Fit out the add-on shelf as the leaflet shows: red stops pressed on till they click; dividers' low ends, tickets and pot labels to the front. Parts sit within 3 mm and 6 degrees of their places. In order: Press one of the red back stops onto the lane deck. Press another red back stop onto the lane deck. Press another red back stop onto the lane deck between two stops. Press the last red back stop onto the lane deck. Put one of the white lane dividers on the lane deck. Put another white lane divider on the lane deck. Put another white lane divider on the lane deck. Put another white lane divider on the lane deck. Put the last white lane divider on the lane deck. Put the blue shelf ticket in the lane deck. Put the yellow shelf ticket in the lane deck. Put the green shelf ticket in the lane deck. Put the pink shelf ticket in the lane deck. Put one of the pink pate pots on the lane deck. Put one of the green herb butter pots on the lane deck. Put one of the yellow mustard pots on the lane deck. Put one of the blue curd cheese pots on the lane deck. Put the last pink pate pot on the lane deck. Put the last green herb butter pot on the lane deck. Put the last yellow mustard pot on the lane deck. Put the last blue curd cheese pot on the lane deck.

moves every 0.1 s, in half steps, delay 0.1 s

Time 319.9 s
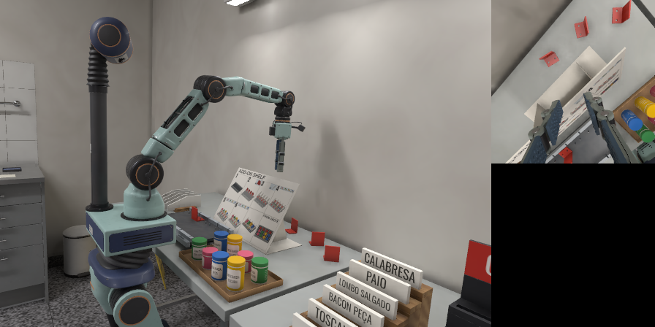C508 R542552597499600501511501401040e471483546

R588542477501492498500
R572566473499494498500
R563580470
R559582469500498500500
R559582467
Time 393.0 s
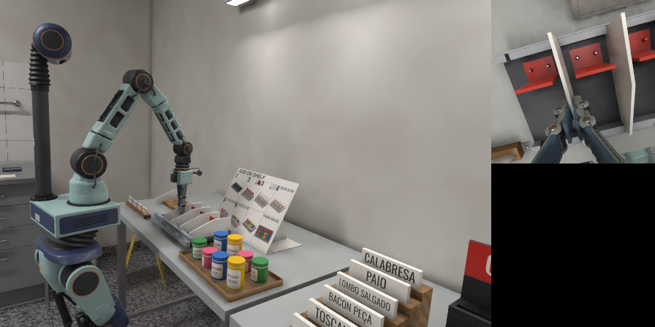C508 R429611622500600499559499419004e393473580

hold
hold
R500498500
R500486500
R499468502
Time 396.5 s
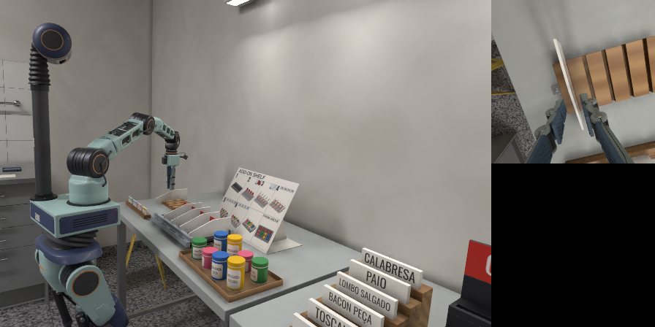C508 R395608714499600499558500419017e382517631

R500548500500502500500
R500536500
R500518500
hold
hold
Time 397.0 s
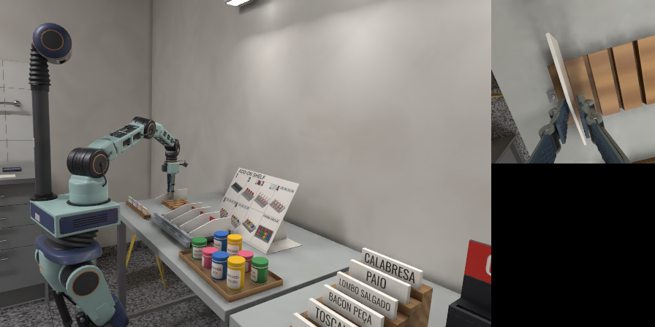C508 R395616714499600499558500418018e382520632

R500500500501500498482
hold
hold
hold
hold
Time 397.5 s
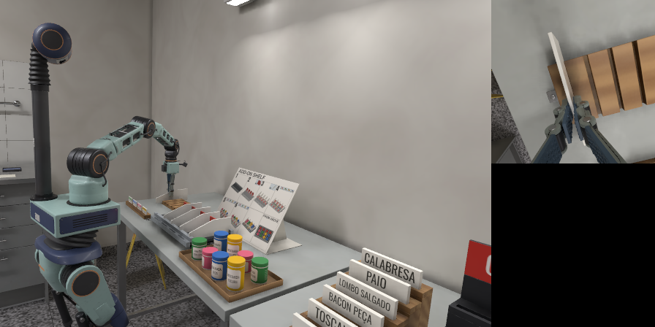C508 R395616714500600499558500418004e382520632

hold
hold
hold
R502484501
R501466498
R505446482
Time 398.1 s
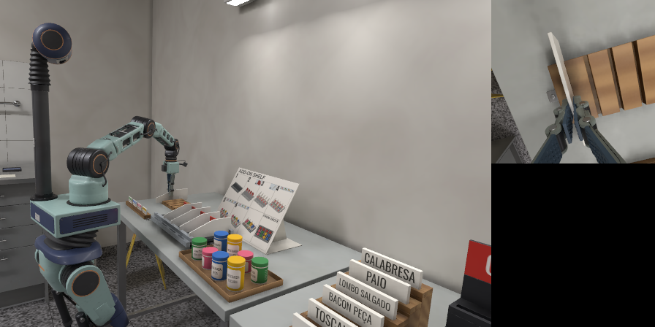C508 R395614714500600500558500418003e382518631

R511436461
R520454431
R525482407499500502500
R526498397
R528498393
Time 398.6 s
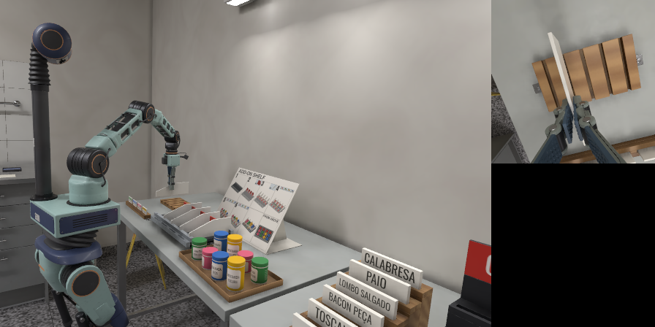C508 R400603697500600500558501418003e385496617

R527498395
R528498398497498501500
R527500395e512452437
R527498395e510458438
R528498398e504462439
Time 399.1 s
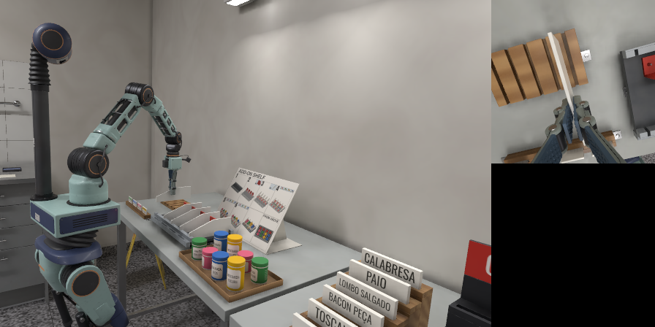C508 R408603668499600500558501419003e388481598

R528498398
R528498398
R526498406
R518504435
R511508465
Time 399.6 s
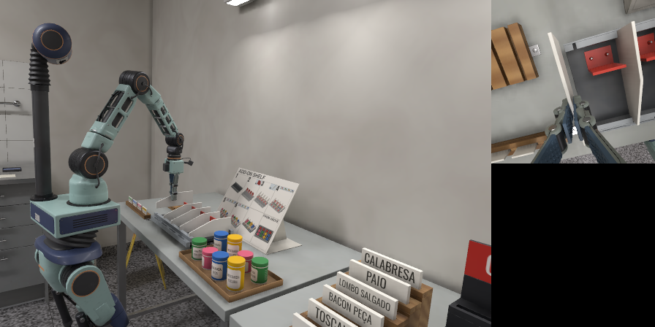C508 R416603641499600500558501419003e387473584

R505506487
hold
hold
hold
R501508503498500499500
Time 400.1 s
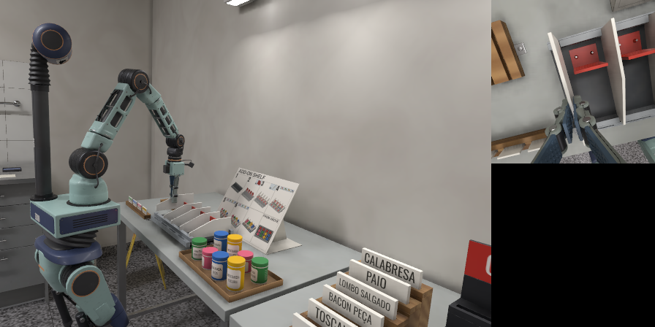C508 R416604638499600499558500419003e388473584

R501516503
R499522502
R500522500
R501520498
R500518500
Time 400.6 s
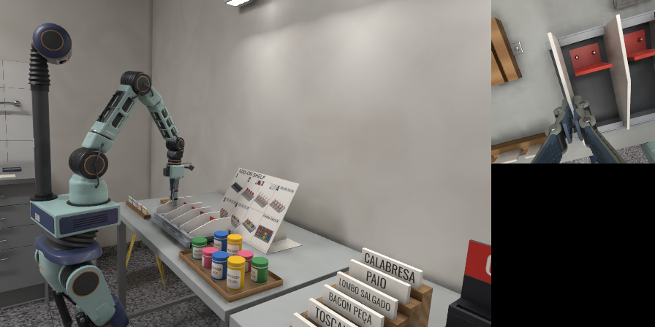C508 R417609639499600498558499419003e390475587

R500510500
hold
hold
R500502500500500500512
hold
